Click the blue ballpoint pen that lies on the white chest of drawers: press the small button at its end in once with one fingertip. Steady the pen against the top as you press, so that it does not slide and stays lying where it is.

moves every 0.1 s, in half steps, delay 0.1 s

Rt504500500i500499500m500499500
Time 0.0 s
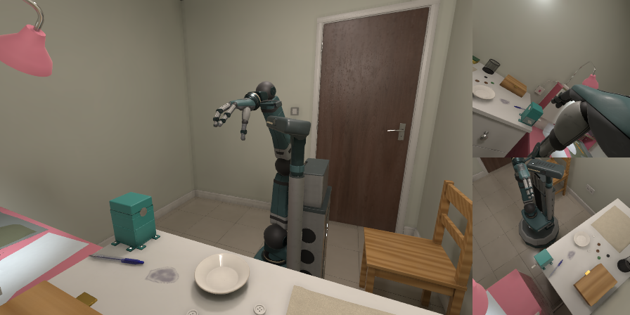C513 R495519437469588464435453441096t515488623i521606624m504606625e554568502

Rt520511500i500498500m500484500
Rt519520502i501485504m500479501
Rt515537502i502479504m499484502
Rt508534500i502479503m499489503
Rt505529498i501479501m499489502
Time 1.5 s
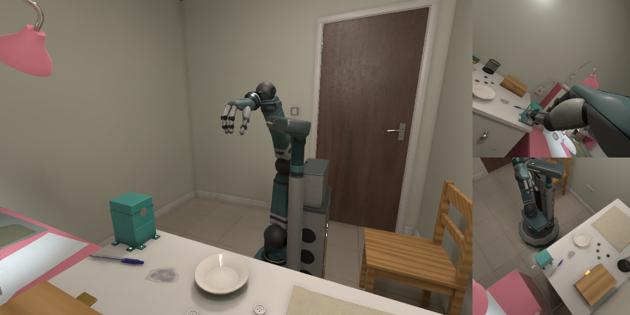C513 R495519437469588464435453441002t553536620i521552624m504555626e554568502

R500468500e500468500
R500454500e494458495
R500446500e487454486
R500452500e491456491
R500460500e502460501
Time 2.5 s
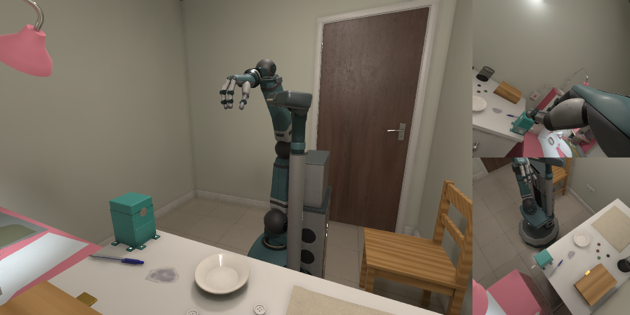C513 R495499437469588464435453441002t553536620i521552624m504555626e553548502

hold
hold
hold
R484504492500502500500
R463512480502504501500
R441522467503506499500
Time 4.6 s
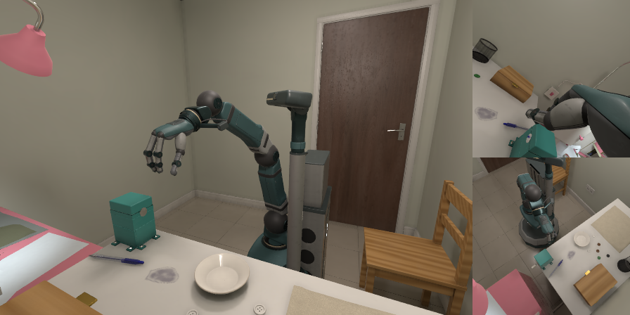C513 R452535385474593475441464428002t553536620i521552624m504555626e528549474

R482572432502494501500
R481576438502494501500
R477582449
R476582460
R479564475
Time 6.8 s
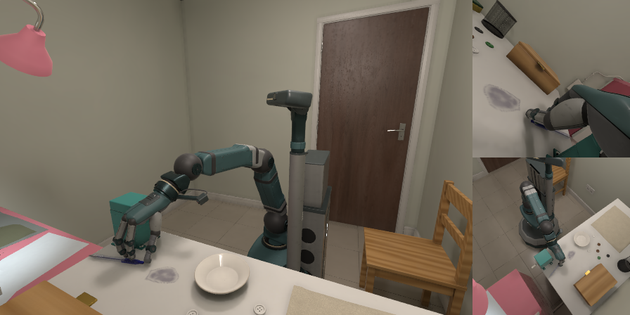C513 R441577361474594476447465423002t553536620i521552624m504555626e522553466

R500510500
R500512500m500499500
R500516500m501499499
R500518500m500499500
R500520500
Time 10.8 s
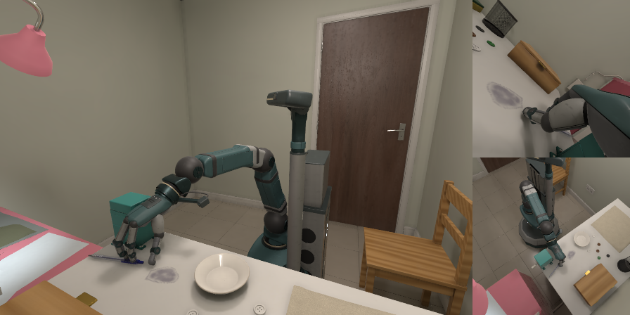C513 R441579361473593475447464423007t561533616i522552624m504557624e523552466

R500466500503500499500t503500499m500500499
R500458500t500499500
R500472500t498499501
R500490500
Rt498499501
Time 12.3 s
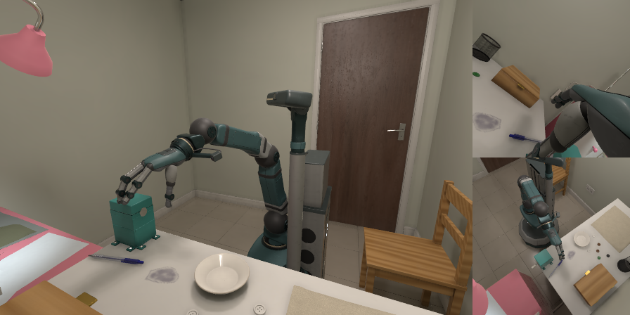C513 R450549372471590467444457429096t515488623i521605624m504606626e528549474

R540476553493502501500
R528488537
R515496519
R504498505500500500500
hold
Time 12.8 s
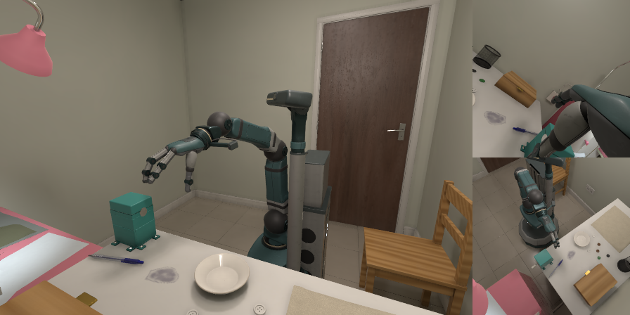C513 R458545382470588464444453432096t515487623i521605624m504606625e539547486

hold
hold
hold
hold
hold
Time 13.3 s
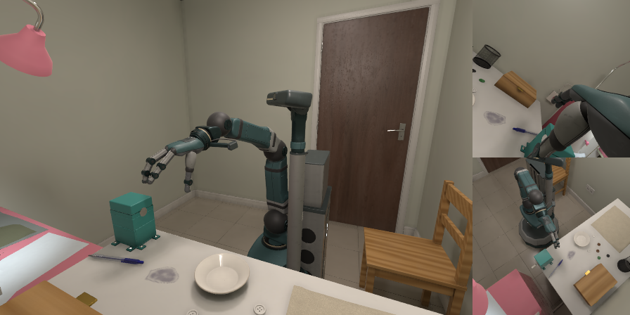C513 R458545382470588464444453432096t515487623i521605624m504606625e539547486

hold
hold
hold
hold
hold
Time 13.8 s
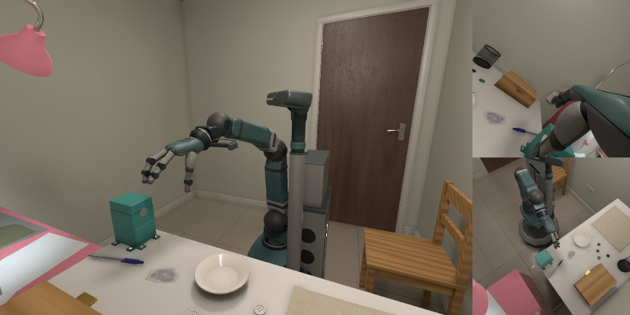C513 R458545382470588464444453432096t515487623i521605624m504606625e539547486

done
